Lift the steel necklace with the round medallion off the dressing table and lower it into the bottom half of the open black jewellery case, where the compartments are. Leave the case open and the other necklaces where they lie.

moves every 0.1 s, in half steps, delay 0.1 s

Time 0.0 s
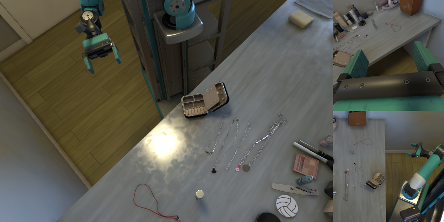C563 R429648373533521408405507468094e429576438

hold
R504504493502496499500
R511508478502492501500
R523518456505484503500
R534528435509476502500
R546534419511470503500
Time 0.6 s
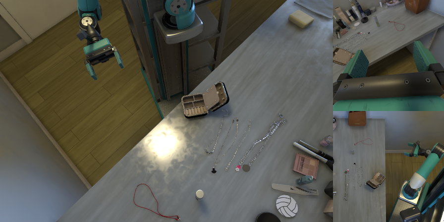C563 R434651364543525413410507458094e428578428

R557536412512466505500
R562534417510468506500
R565532420508470506500
R572530422508470506500
R577530423508472508460
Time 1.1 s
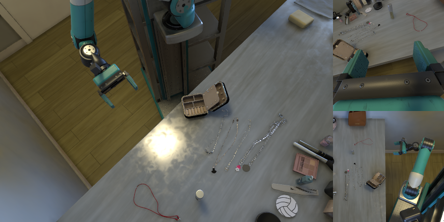C563 R451661341565535432426508433094e432584404

R580528429506474509460
R582526434504474507460
R587526439504474507460
R592524442504474507471
R594522448504476507500
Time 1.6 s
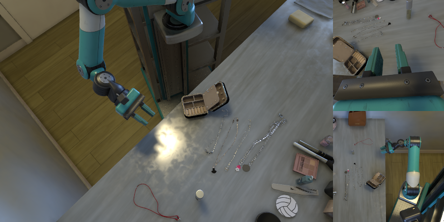C563 R471667325575543450442507419021e442588387

R597522451504476507500
R596520457502478508500
R601522460500478508500
R603522466500480508500
R604522470500480506500
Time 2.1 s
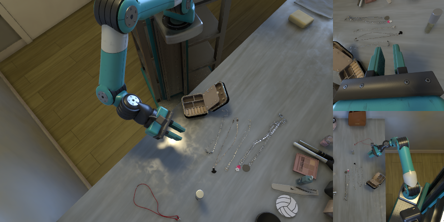C563 R501674312581550470462505408021e461593369

R605522476500480506500
R602520481500480506500
R608522485500480506500
R607524490499482504500
R611526497499482504500
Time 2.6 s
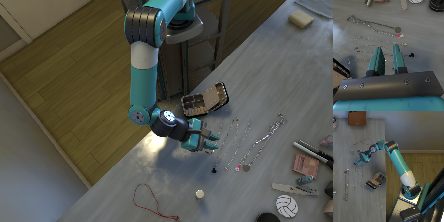C563 R526679307583554484479504402021e476598361

R608526500497482505500
R605528505497482505500
R604530509497484505500
R601536514499484504500
R596542518499484502500
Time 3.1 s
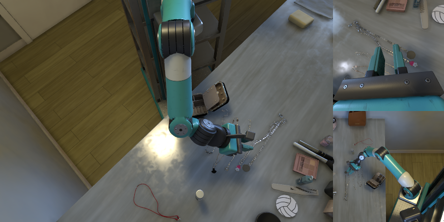C563 R558688309582558498497502400021e499608355

R577548516497488503500
R556550516499492502500
R532542512498496501500
R514530507
R505516503
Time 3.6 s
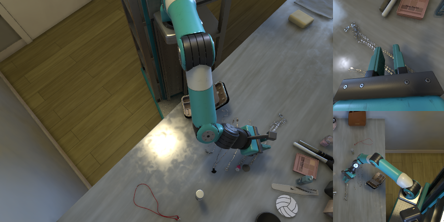C563 R571700312581559503503500400021e509617353

hold
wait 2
R499502498
R503506497
R505508495
R505510497
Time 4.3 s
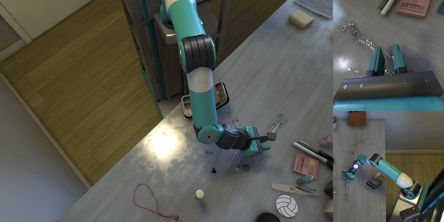C563 R572701312581559503503500400021e509619353

R505510495
R505508495500498500500
R503510497
R500512500
R500512500
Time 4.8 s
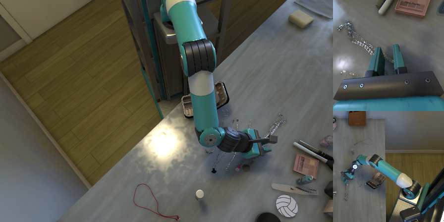C563 R573704311581559504504500400021e510623353

R500510500
R500510500
R500512500
R500500500
hold
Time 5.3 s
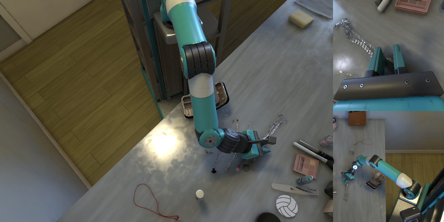C563 R573706311581558503504500400021e510625352

hold
hold
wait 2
R500500500500500500479
hold
hold
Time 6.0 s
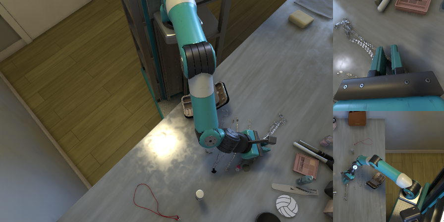C563 R573706311581559503504500400004e510624353

hold
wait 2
R499494498500502500500
R497484495
R493468489500502500500
R490454484500502500500
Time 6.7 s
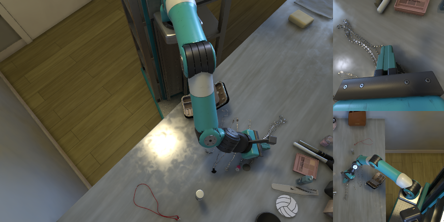C563 R573704310581559503503500400000e509622353

R486442479500504500500
R483436474
R485436475500502500500
R485432477500504500500
R490430484500504500500
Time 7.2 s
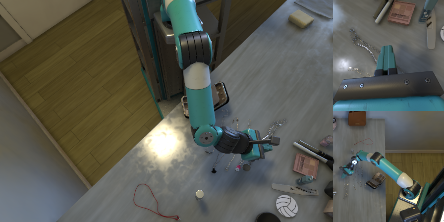C563 R569688304581559500500500400000e506612354

R492428488500504500500
R495426491500504500500
R496430493500504500500
R497434495500504500500
R497446497
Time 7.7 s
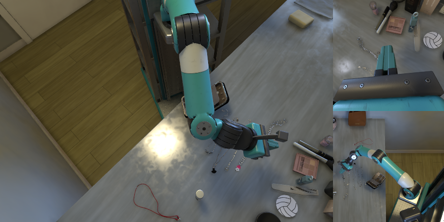C563 R567670301581559497497500400000e505602357

R499462496500502500500
R499476496
R500488500
hold
hold
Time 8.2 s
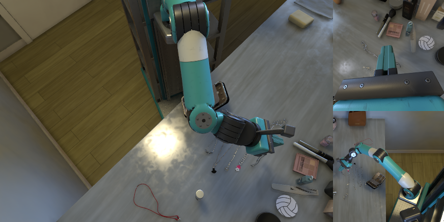C563 R566661301581559496495500400000e504596360

hold
hold
hold
hold
hold
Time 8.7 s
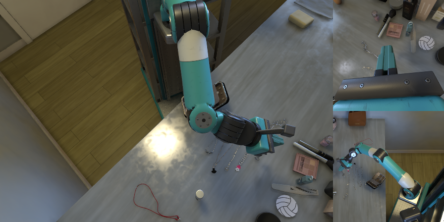C563 R567661301581559496495500400000e504596360

hold
hold
hold
R500496500
R495482503
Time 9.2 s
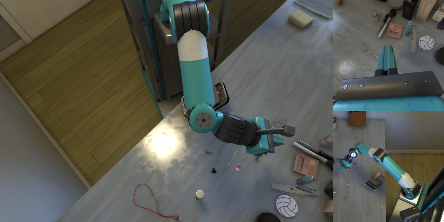C563 R567661301581559496495500400000e504596360

R489462507
R479440516500502500500
R469430525
R457442532
R448466539
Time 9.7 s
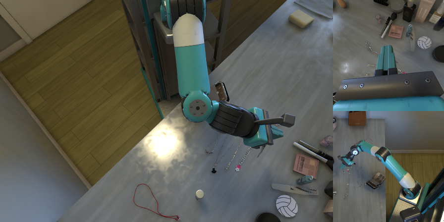C563 R562649304581559495494500400000e501586365

R436482548500502500500
R426494557
R421502561
R421504561501502502500
R420502563
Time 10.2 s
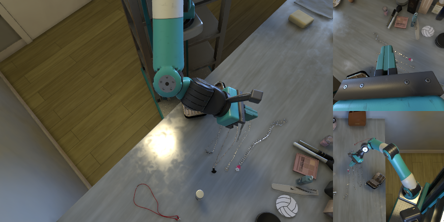C563 R542645319581559494492500400000e489571377

R424504564
R428504565
R437506567502502501500
R450506567
R457506570
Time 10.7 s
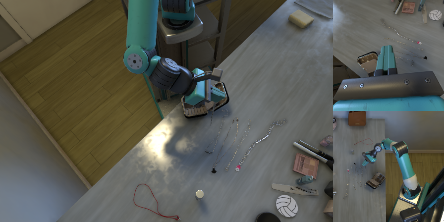C563 R524646336580559492490500401000e480563388

R467506569500500500500
R475506567500502500500
R483506560501502502500
R489506553
R495504543
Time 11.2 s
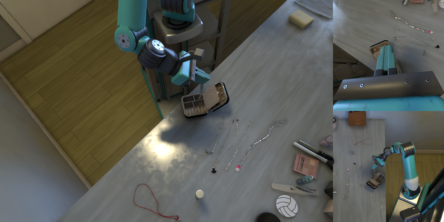C563 R517647354580560491489500401000e477558398

R494504531
R498502521500500500500
R497502513
hold
hold
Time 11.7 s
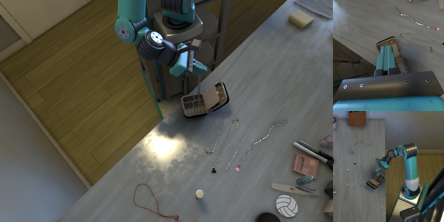C563 R516648360580560491488500401000e476557400

hold
hold
hold
hold
hold
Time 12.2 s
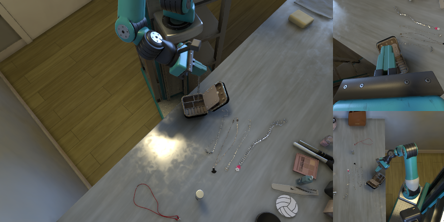C563 R516648360580560491489500401000e476557400

hold
hold
hold
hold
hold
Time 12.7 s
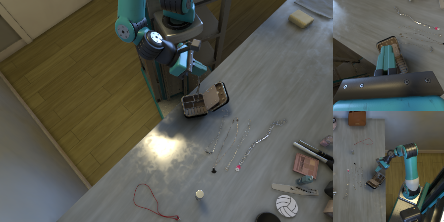C563 R516648360580560491489500401000e476557400

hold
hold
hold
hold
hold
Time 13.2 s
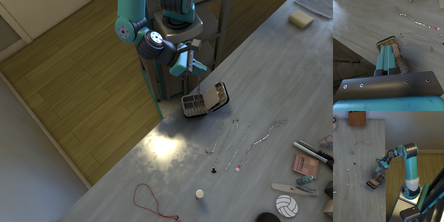C563 R516648360580560491489500401000e476557400

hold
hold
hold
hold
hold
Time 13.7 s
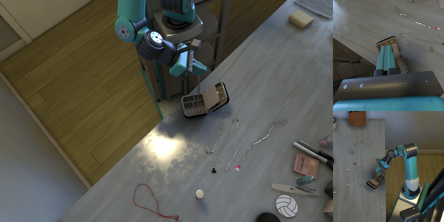C563 R516648360580560491489500401000e476557400

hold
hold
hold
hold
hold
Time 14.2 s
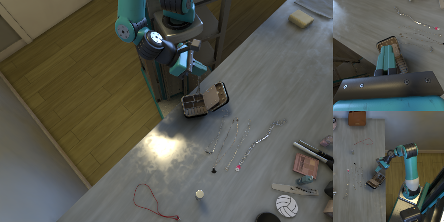C563 R516648360580560491489500401000e476557400

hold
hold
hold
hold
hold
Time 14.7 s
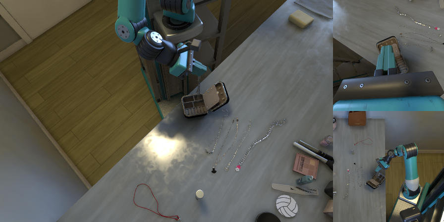C563 R516648360580560491489500401000e476557400

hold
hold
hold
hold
R501504502
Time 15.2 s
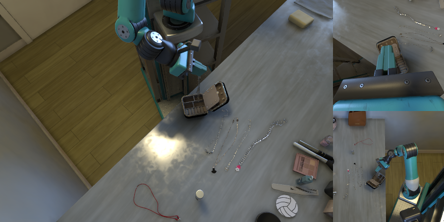C563 R516648360580560491489500401000e476557400

R501508502
R501518502
R501526502
R502538499
R502544499
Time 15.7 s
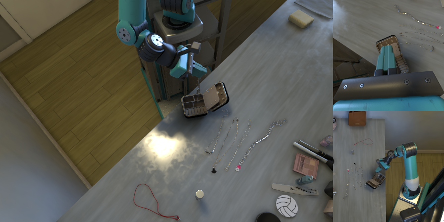C563 R516653361580560491489500401000e474560396

R500552500
R498556501
R500556500
R500556500
R500556500
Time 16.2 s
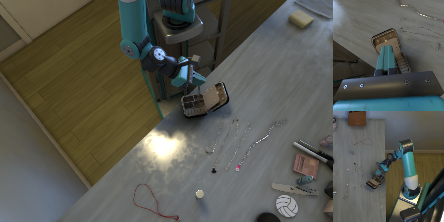C563 R516667361580560491489500401000e469570385

R498558501
R498558501
R498558501
R498558499
R498556499
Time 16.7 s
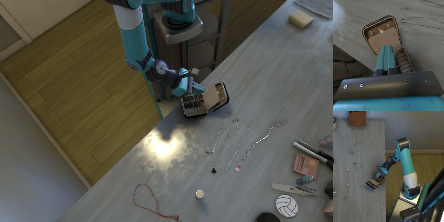C563 R516683361580560491489500401000e464583374

R496552499501502502500
R496546501
R496540499
R498532499
R498520499
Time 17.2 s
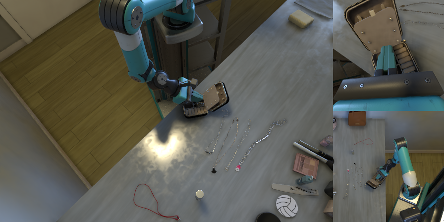C563 R515696361579560491488500401000e460595368

R500512500
hold
hold
hold
R500500500
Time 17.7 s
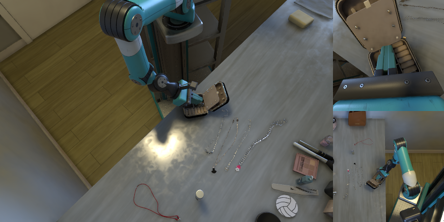C563 R515698360579560491488500401000e460596368

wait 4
R500500500500500500516
hold
hold
hold
R500496500
